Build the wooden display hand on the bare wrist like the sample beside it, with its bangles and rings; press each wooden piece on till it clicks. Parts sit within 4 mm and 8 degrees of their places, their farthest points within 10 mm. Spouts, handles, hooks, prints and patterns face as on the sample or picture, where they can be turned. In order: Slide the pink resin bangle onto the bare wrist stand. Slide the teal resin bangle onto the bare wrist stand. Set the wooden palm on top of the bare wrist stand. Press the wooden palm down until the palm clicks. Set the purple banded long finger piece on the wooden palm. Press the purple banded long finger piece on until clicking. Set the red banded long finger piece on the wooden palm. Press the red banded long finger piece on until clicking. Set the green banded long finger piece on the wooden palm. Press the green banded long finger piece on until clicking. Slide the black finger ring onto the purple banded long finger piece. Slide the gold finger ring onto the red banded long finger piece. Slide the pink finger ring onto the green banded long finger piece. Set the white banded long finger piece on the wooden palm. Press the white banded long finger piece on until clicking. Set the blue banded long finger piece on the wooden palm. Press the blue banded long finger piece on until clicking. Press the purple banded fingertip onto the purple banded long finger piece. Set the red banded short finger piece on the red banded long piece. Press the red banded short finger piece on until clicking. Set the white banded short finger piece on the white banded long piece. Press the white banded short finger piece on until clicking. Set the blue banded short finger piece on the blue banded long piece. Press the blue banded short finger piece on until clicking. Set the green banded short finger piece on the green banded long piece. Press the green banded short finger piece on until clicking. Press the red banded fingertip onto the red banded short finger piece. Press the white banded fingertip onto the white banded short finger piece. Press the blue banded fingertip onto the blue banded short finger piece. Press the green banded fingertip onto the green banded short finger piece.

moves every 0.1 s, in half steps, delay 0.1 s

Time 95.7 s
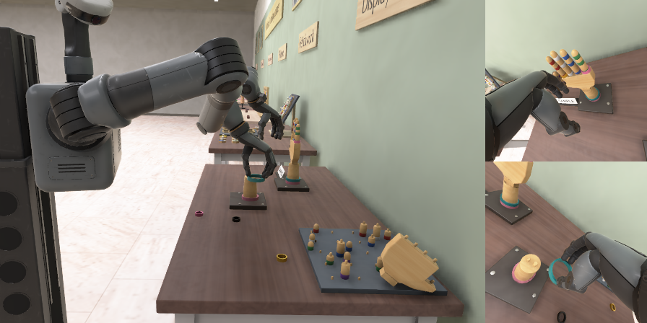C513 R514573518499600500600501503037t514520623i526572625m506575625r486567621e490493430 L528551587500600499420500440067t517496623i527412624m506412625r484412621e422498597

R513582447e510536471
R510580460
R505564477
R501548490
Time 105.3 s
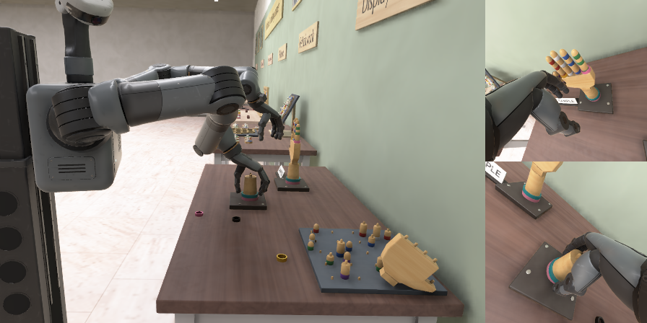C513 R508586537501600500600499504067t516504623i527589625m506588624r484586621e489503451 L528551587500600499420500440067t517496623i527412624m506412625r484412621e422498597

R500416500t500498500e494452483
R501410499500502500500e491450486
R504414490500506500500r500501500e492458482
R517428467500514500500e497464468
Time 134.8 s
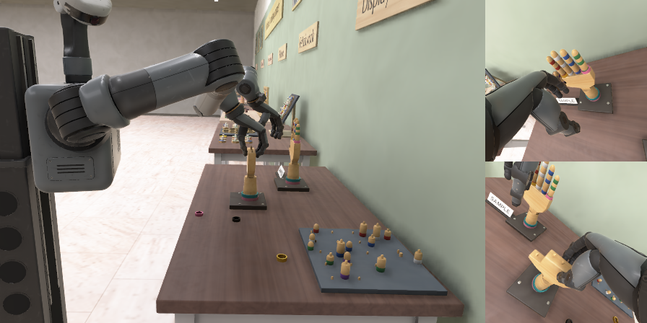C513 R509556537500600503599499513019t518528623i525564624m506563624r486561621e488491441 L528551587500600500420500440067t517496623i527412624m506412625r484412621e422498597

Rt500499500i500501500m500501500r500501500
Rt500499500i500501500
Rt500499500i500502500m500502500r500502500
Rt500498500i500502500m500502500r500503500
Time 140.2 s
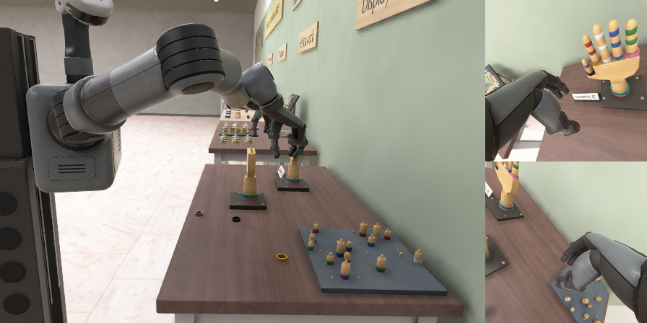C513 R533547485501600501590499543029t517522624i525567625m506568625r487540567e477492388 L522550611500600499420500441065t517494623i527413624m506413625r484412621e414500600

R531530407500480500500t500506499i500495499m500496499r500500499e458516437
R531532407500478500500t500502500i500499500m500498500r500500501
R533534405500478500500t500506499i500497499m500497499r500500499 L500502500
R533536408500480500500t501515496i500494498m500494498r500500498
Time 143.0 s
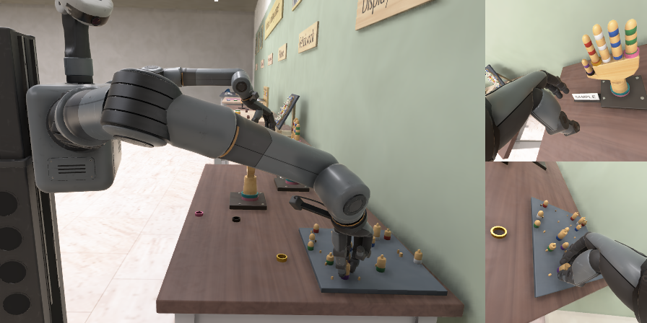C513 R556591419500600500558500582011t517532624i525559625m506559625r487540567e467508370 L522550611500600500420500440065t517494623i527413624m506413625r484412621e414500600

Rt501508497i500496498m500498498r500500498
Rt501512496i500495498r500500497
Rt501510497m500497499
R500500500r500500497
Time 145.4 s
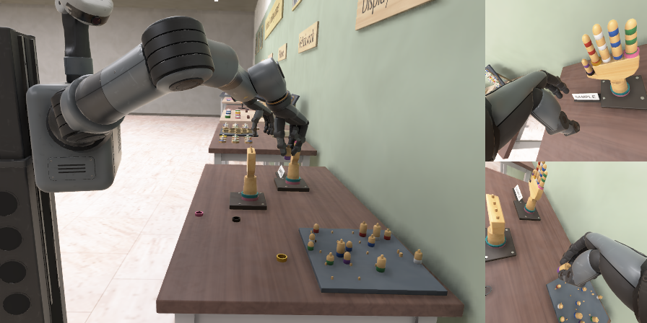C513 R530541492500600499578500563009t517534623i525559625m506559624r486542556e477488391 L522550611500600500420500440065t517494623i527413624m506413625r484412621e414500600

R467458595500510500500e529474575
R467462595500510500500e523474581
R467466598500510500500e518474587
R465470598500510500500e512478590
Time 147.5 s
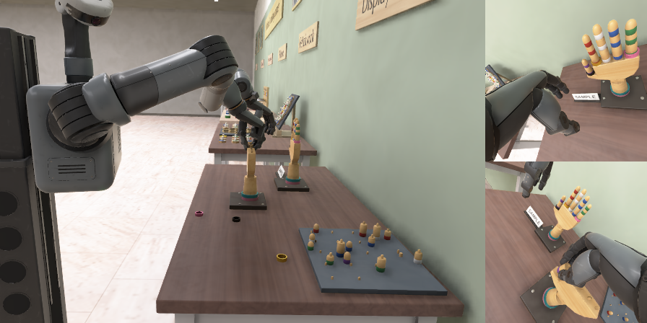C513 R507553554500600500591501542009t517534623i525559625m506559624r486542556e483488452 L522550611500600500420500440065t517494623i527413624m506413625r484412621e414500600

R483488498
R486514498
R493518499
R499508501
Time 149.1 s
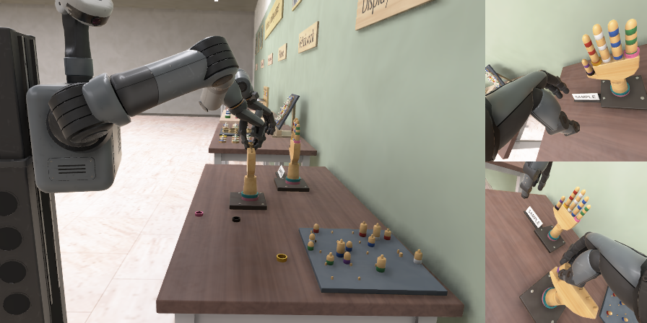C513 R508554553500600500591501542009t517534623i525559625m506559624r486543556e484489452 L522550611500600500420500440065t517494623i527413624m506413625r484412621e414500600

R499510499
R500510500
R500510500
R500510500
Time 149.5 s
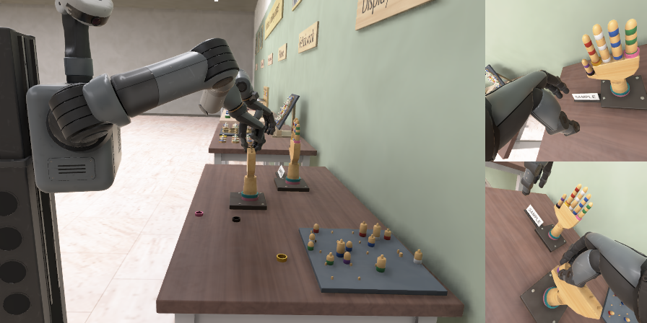C513 R508557553500600500591500542009t517534623i525559625m506559624r486543556e484490452 L522550611500600500420500440065t517494623i527413624m506413625r484412621e414500600

R499510499
R499510499
R500514500500500500500
R500500500
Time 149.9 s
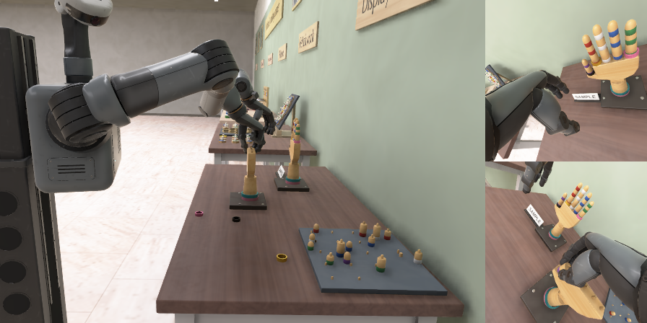C513 R508557553500600500591500542008t517534623i525559625m506559624r486543556e484491452 L522550611500600500420500440065t517494623i527413624m506413625r484412621e414500600

hold
hold
hold
hold
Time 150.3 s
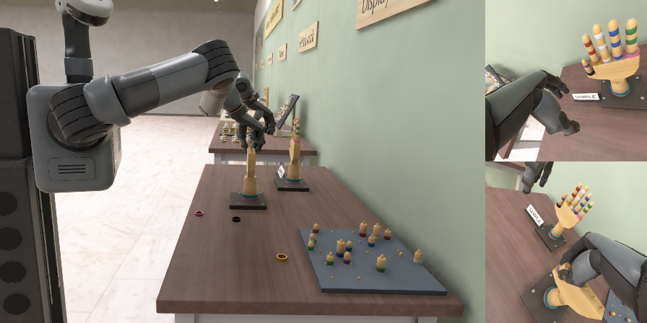C513 R508557553500600500591500542009t517534623i525559625m506559624r486543556e484490452 L522550611500600500420500440065t517494623i527413624m506413625r484412621e414500600

hold
Rt501506499i500496499m500497499
Rt500501500i500500501m500499500
Rt500499500i500501500m500501500
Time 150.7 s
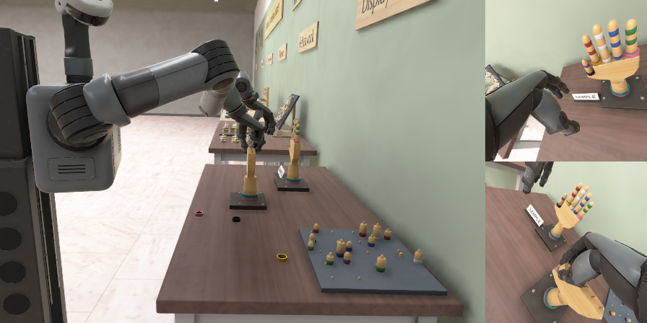C513 R508557553500600500591500542010t517533624i525560625m506559624r486543556e484490452 L522550611500600500420500440065t517494623i527413624m506413625r484412621e414500600

Rt500499500i500502500m500502500
Rt500498499i500502499m500503499
Rm500502500
R501502499i500502500m500502500
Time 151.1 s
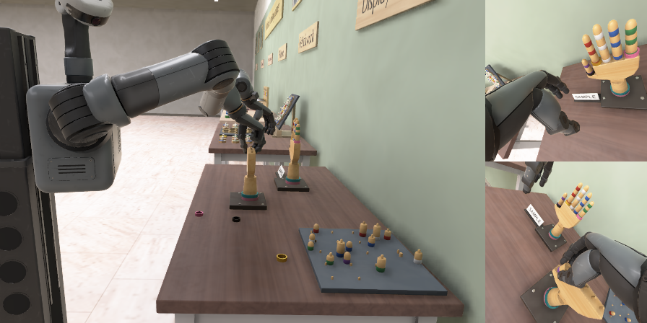C513 R508557553500600500591500542014t517531623i525562625m506562624r486543556e484491452 L522550611500600500420500440065t517494623i527413624m506413625r484412621e414500600

Ri500501500
R500490500t500497500i500504500m500504500r500498504
R499472501t500497501r500497506
R504462501r500498507
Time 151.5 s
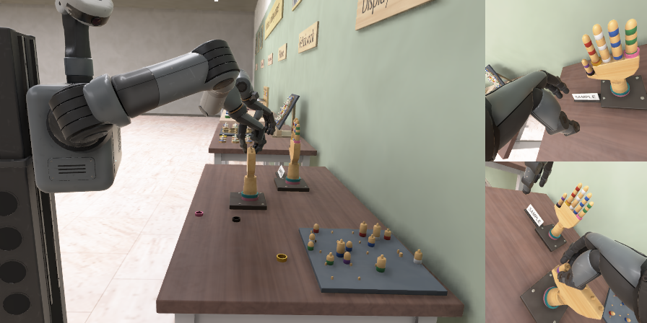C513 R508555553500600500591500542020t517529623i525565625m506565624r487541560e484490452 L522550611500600500420500440065t517494623i527413624m506413625r484412621e414500600

R511460502r500499506
R519470506r500500504
R526488510r500500503
R522502509
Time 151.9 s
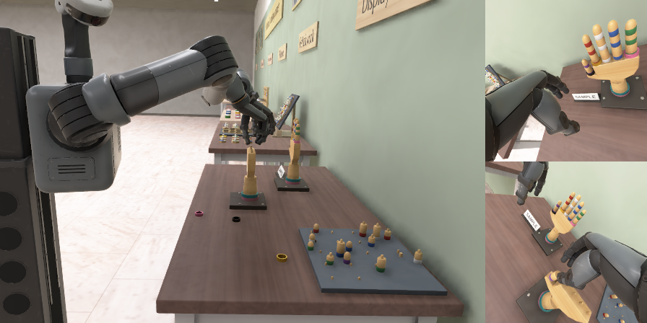C513 R512549555500600500591500542022t517527624i525566625m506566624r487540566e484489452 L522550611500600500420500440065t517494623i527413624m506413625r484412621e414500600

R507506504
R497510500
R496514499
R497518497e500500500
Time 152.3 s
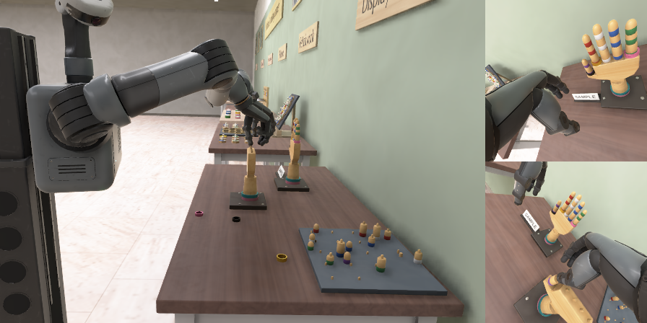C513 R512550555500600500591500542021t517528624i525566625m506566624r487540566e484490453 L522550611500600500420500440065t517494623i527413624m506413625r484412621e414500600

R499526499
R501530499
R501528499t500498500
hold
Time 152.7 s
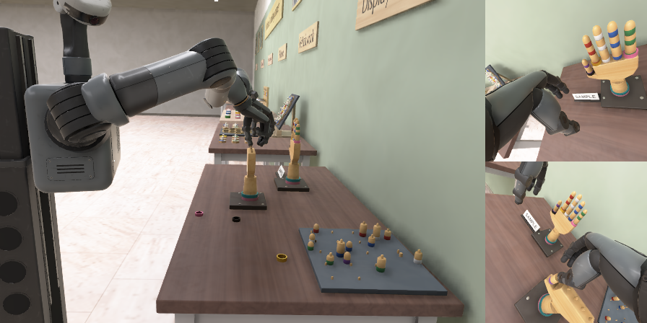C513 R512551555500600500591500542020t517530623i525566625m506566624r487540566e484490453 L522550611500600500420500440065t517494623i527413624m506413625r484412621e414500600

Rt500497501
Rt501496501
R503518500t501496502
R503502500
R507488498t500496502
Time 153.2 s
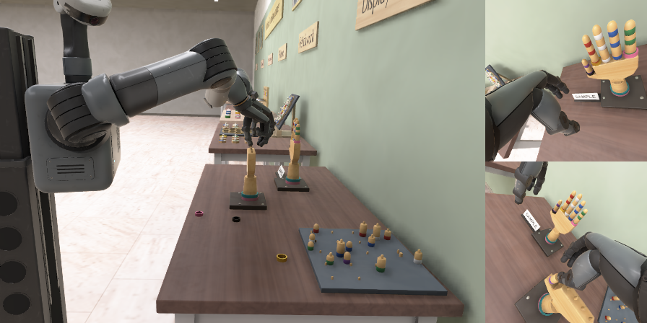C513 R512551555499600500591501542021t517529623i525566625m506566624r487540566e484490453 L522550611500600500420500440065t517494623i527413624m506413625r484412621e414500600

R514478494501498499500
R529480483501496499500t500499500
R552494467501494499500t500502499
R572510454500492500500e517508458
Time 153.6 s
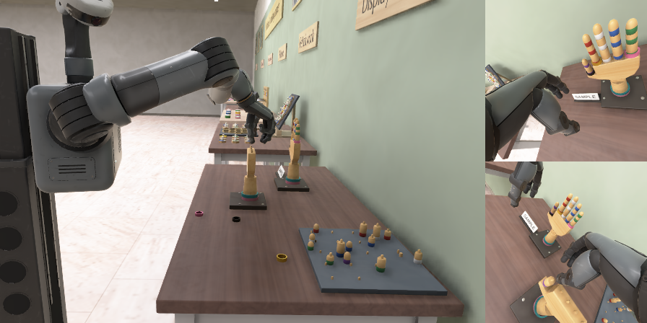C513 R517548553500600500590500544024t517525624i525566625m506566624r487540566e485490449 L522550611500600500420500440065t517494623i527413624m506413625r484412621e414500600

R581520444500490500500e519514452
R579524440501488499500e519518450
R577528437501486499500e518522448
R575528433500486500500e516524450
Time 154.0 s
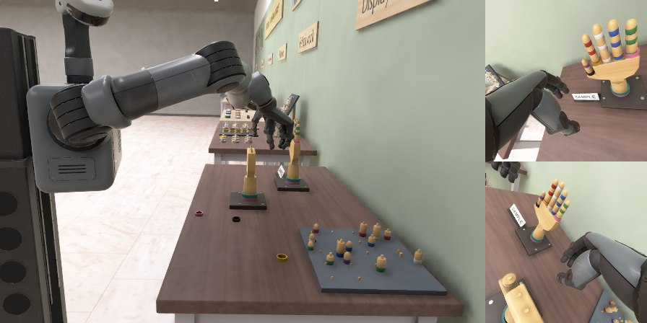C513 R534552541500600500586500551022t517527623i525566625m506566624r487540566e489493438 L522550611500600500420500440065t517494623i527413624m506413625r484412621e414500600

R573530432500486500500e513524453
R569532430500486500500e511524453
R566534428500486500500e508524456
R565534426501486499500
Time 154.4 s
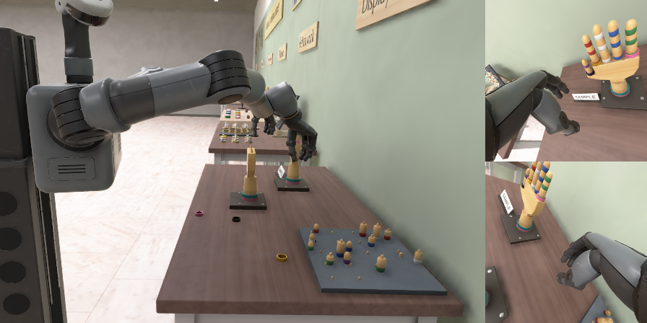C513 R550559526500600500580500560022t517527623i525566625m506566624r487540566e492499428 L522550611500600500420500440065t517494623i527413624m506413625r484412621e414500600

R562532424501486499500
R559532421500486500500
R557534420499486499500
R555534420499486499500e500528470
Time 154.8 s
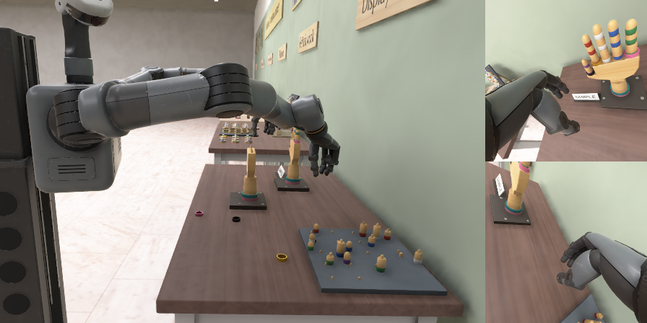C513 R564566509500600500573500569022t517527623i525566625m506566624r487540566e493506419 L522550611500600500420500440065t517494623i527413624m506413625r484412621e414500600

R552532417500486500500e499528472
R549534414500486500500e500532476
R546534414500488500500e499534480
R542532416499488499500e499530486
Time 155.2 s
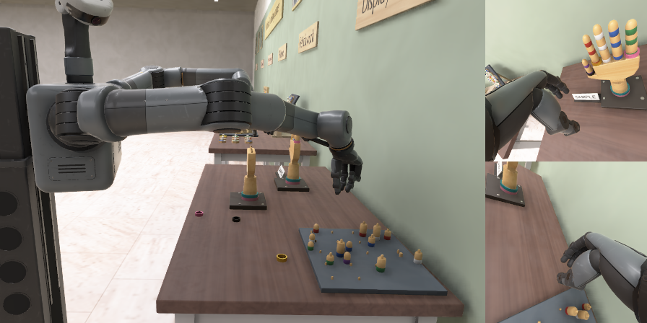C513 R576574490500600500565500576022t517527623i525566625m506566624r487540566e493513414 L522550611500600500420500440065t517494623i527413624m506413625r484412621e414500600

R536530416499490499500e499530486
R528526428500492500500e500528489
R519520444500494500500e501520493
R510512466499496499500e498510496
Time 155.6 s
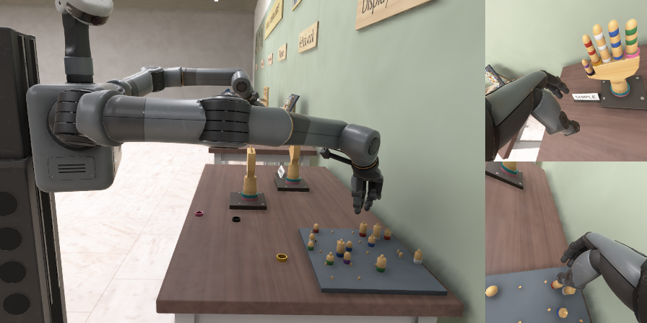C513 R583580474500600500559500581022t517527623i525566625m506566624r487540566e493518411 L522550611500600500420500440065t517494623i527413624m506413625r484412621e414499600

R505504486499498499500e500504497
Re501498501
hold
hold
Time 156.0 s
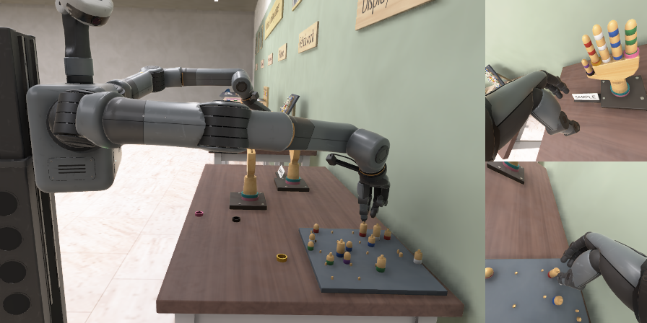C513 R584582471500600500558500581022t517527623i525566625m506566624r487540566e493519411 L522550611500600500420500440065t517494623i527413624m506413625r484412621e414500600

R494508500
R490518502
R492528500
R494532500t500502500i500497500m500498500
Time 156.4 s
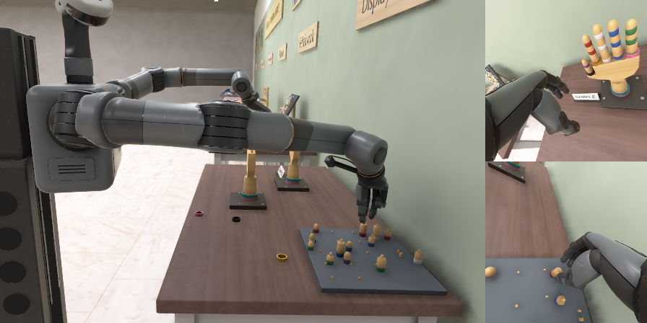C513 R583584471500600500558500581022t517527623i525566625m506566624r487540566e492520410 L522550611500600500420500440065t517494623i527413624m506413625r484412621e414500600

R497534500t500504500i500495500m500496500
R500530500
R500520500t500504500i500495500m500496500
R500512500t500504500i500495500m500496500
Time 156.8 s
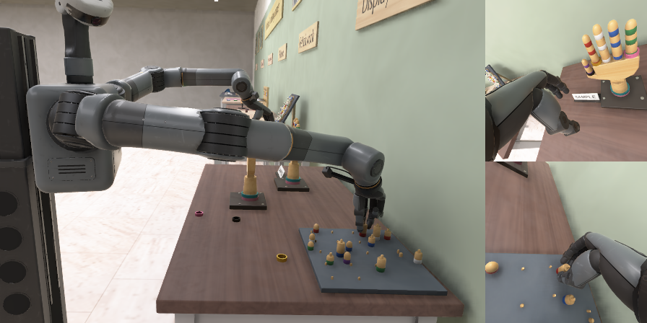C513 R582591471500600500558500581015t517531623i525562625m506562624r487540566e492523411 L522550611500600500420500440065t517494623i527413624m506413625r484412621e414500600

Ri500495500m500496500
Rt500499500i500499500m500501500
Rt500504499i500498499m500499499
Rt501508497i500497498m500498498r500500497
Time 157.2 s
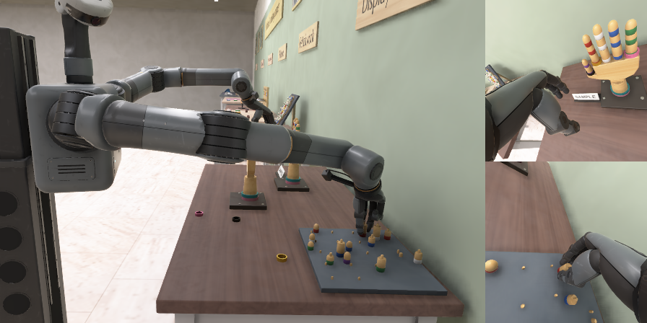C513 R582592471500600500558500581012t517531624i525559625m506561624r487540566e492524411 L522550611500600500420500440065t517494623i527413624m506413625r484412621e414500600

Rt501510497i500496498m500496498
R500500500i500496499m500497499r500500497
R500494500i500495499r500500497
R499486501r500500497
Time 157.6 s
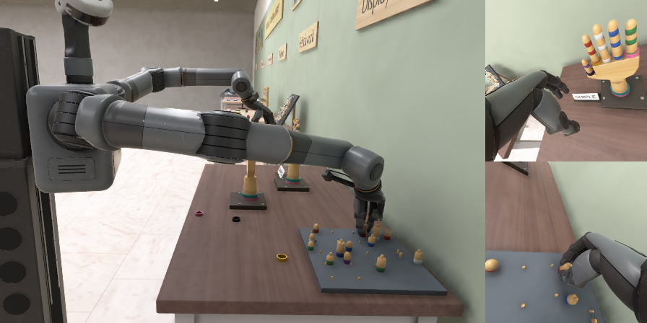C513 R582591471500600500558500581010t517533623i525559625m506560624r487540563e492523411 L522550611500600500420500440065t517494623i527413624m506413625r484412621e414500600

R497470503m500496499
R490454507r500500497
R476438524e495458479
R458432543501500501500e493448478
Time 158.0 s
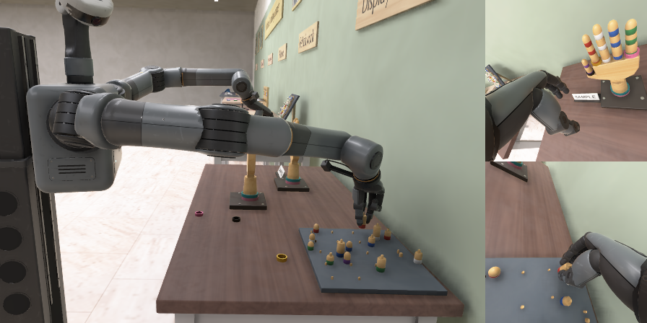C513 R580582473500600500558500581010t517533623i525559625m506560624r487541559e492518408 L522550611500600500420500440065t517494623i527413624m506413625r484412621e414500600

R447436555t501508498r500501498e491448481
R442442561
R438448565
R436452566r500501499
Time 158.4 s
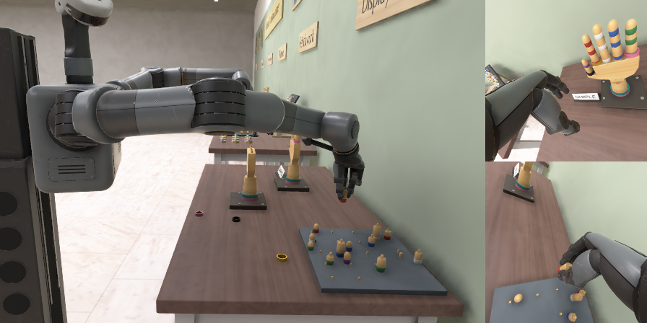C513 R567569486500600500558500581010t517533623i525558625m506560624r487541558e490507404 L522550611500600500420500440065t517494623i527413624m506413625r484412621e414500600

R435456568
R435458568
R434460569e498470514
R434462569e498468520
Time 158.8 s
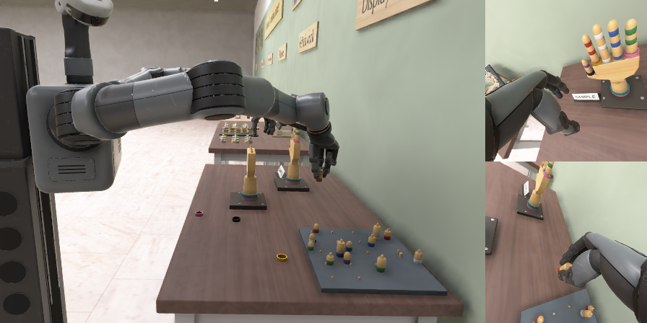C513 R553560501501600500559500581010t517533623i525558625m506560624r487542557e489501406 L522550611500600500420500440065t517494623i527413624m506413625r484412621e414500600

R432464571e500472524
R431466570500498503500e500476527
R431466570e500478533
R432468571e500478538
